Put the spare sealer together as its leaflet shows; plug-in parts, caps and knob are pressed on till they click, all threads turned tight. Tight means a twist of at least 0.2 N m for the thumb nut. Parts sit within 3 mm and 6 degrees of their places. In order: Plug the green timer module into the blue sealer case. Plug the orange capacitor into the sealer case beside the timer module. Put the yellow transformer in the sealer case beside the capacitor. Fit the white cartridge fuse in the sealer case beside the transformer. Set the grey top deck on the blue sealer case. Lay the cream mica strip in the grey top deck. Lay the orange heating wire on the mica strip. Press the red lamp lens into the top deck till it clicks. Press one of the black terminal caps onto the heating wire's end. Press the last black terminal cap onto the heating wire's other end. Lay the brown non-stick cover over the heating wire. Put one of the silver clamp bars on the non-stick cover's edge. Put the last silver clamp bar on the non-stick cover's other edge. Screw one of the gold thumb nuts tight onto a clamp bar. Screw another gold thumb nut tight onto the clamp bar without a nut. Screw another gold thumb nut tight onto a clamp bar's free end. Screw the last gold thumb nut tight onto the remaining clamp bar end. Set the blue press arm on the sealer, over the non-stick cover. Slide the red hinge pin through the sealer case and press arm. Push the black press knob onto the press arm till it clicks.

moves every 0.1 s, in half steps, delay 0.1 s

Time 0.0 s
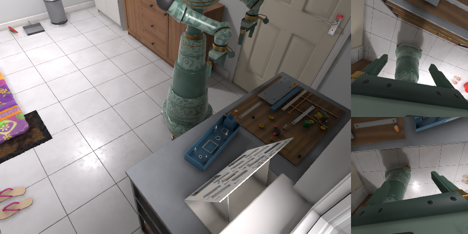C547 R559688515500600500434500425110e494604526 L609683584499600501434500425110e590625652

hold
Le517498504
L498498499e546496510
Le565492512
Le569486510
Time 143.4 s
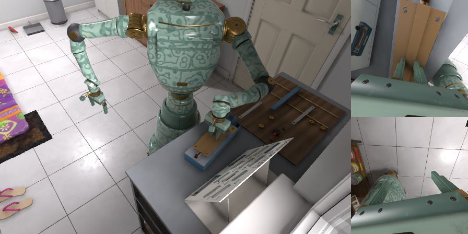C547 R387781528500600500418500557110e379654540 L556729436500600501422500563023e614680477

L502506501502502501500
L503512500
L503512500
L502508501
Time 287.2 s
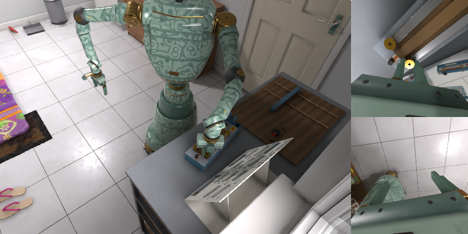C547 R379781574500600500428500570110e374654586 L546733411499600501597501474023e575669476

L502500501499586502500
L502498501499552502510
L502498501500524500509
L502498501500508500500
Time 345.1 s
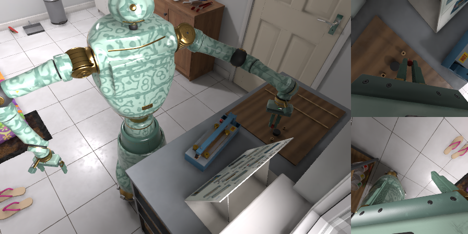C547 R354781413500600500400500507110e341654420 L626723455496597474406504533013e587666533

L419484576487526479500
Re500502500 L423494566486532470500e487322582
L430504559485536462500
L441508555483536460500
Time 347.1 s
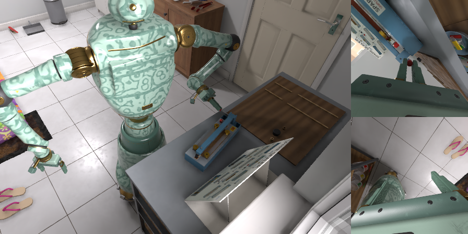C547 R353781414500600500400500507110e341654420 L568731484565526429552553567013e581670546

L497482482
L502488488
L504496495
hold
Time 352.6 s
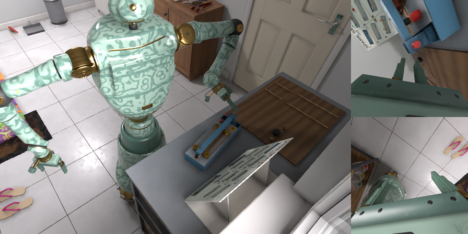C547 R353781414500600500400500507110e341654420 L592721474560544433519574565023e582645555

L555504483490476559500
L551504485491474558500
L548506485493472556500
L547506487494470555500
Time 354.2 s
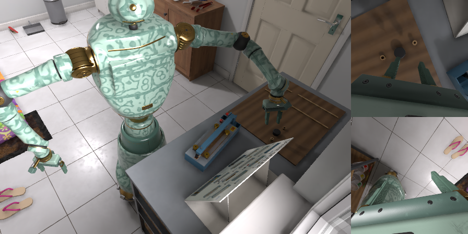C547 R353781414500600500400500507110e341654420 L637731460506596473401502484048e590657528

L543524486505488507500
L526518493
L514508499
hold
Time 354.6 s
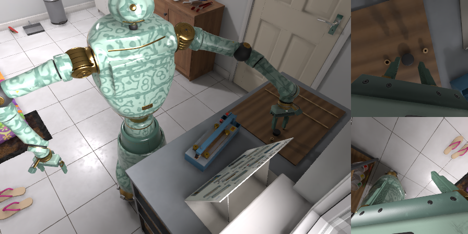C547 R353781414500600500400500507110e341654420 L644735458504597475402499479048e590661518

hold
hold
hold
L500512500
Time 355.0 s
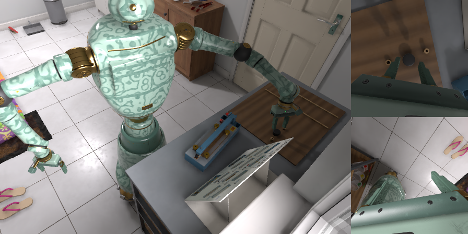C547 R353781414500600500400500507110e341654420 L644735458505597476402499479048e590661518

L500524500
L500536500
L500540500498500499500
L500534500
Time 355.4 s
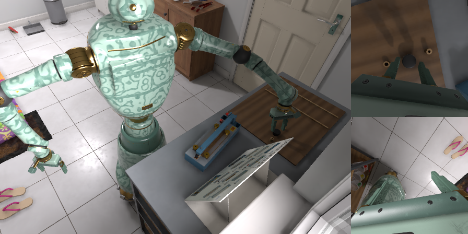C547 R353781414500600500400500507110e341654420 L644742458505597475402499479048e589665515

L500520503
L500508500
L500502500500500500500
hold
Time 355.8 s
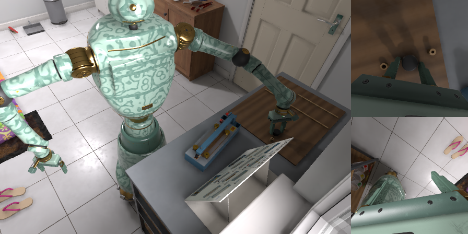C547 R353781414500600500400500507110e341654420 L644745458505597475402499479048e588666514

L500498500500500500460
L500498500500500500460
L500498500500500500460
L499500502500500500490
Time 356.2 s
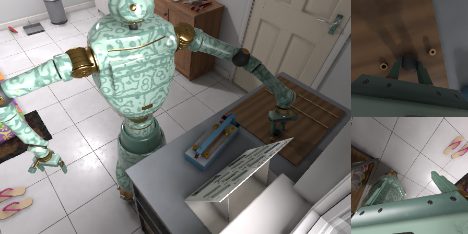C547 R353781414500600500400500507110e341654420 L644745458505597475402499479038e588666514

L499500502500500500490
L502500501500500500490
hold
L500500500
hold
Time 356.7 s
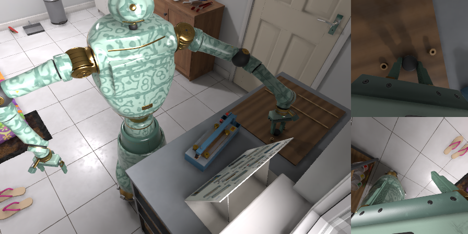C547 R353781414500600500400500507110e341654420 L644745458505597475402499479038e588666514

hold
hold
L500488500
L496474499
L484462494
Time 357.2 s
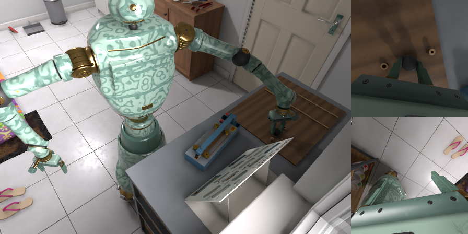C547 R353781414500600500400500507110e341654420 L644743458505597475402500479038e589665515

L462454487
L432450475500502500500
L407450465
L391454457499504502500
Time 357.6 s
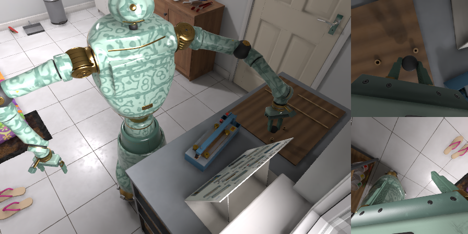C547 R353781414500600500400500507110e341654420 L631733453506597475402500479038e590659525

L383458453500504503500e503476513
L380462453502504501500
L383466453502506501500
L380470453500506503500
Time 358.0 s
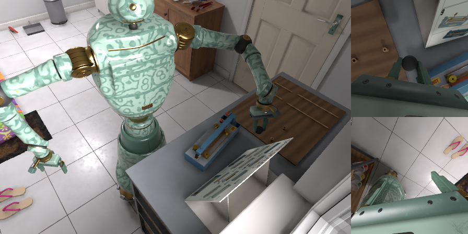C547 R353781414500600500400500507110e341654420 L606724443505597475402500482038e591655525

L383470453499504502500
L383474453500504500500
L380474453502506501500
L382478455500506503500
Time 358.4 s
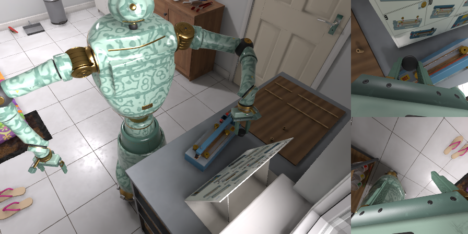C547 R353781414500600500400500507110e341654420 L581719432504597475401500486038e591657517

L383480453499504502500
L383484453500504500500e489504416
L383488453e483502408
L385494454500504500500
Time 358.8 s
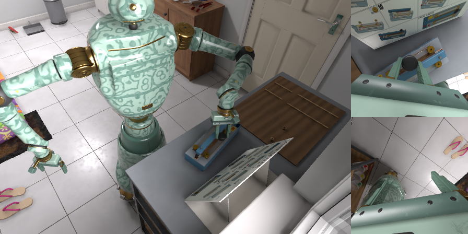C547 R353781414500600500400500507110e341654420 L555715422503597475401500488038e588658499

L397502459
L428512472
L456520484
L481516495
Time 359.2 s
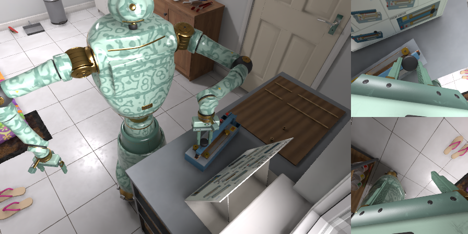C547 R353781414500600500400500507110e341654420 L539718415503597475401500489038e583661485

L496508499499500502500
hold
hold
hold
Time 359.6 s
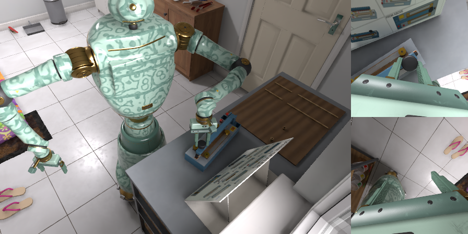C547 R353781414500600500400500507110e341654420 L538719415502597475401500489038e582662485

L500504503
L502508504
L502510501
L500508500
L501506498
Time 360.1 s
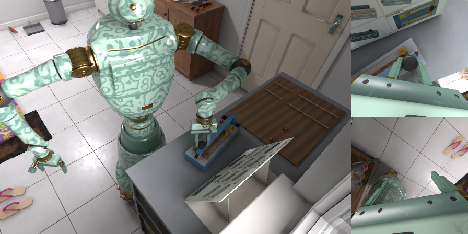C547 R353781414500600500400500507110e341654420 L538721415502597475401500489038e582663485

L503506497
L501506498
L499506502
hold
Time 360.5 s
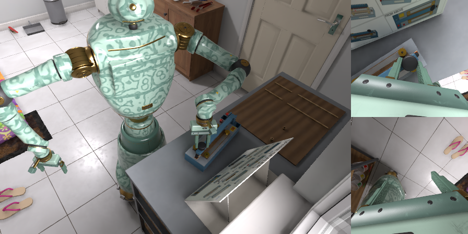C547 R353781414500600500400500507110e341654420 L539722415502597475401500490038e582664485

hold
hold
L500508500
L500516500
L499520502
